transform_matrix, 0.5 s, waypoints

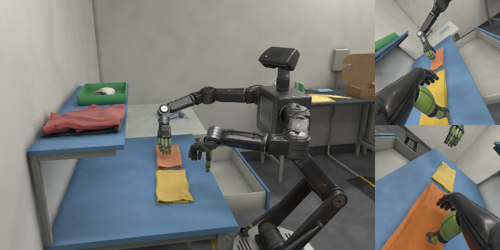R 593 -167 870, -1 3 -100, 4 100 3, 74, tips 15 2 124, 21 91 125, 4 91 125, -12 92 121, -28 93 108. L 477 248 966, 5 -17 -98, -25 95 -18, 78, tips 15 0 125, 21 -93 126, 4 -93 125, -13 -94 122, -28 -95 107. Base. Camera 725 1529 1574, -13 -94 -31, -99 15 -1
right matrix: -0.999 0.044 -0.008 0.593 0.044 0.999 0.032 -0.167 0.010 0.032 -0.999 0.870; gripper: 0.074; thumb: 0.015 0.002 0.124; index: 0.021 0.091 0.125; middle: 0.004 0.091 0.125; ring: -0.012 0.092 0.121; little: -0.028 0.093 0.108
left matrix: -0.967 -0.250 0.051 0.477 -0.255 0.951 -0.175 0.248 -0.004 -0.182 -0.983 0.966; gripper: 0.078; thumb: 0.015 0.000 0.125; index: 0.021 -0.093 0.126; middle: 0.004 -0.093 0.125; ring: -0.013 -0.094 0.122; little: -0.028 -0.095 0.107
base: 0.000 0.000 0.000

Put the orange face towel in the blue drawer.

right matrix: -0.999 0.046 -0.004 0.598 0.045 0.999 0.030 -0.168 0.006 0.030 -1.000 0.842
left matrix: -0.967 -0.250 0.050 0.477 -0.255 0.951 -0.175 0.248 -0.004 -0.182 -0.983 0.966; ring: -0.012 -0.093 0.122
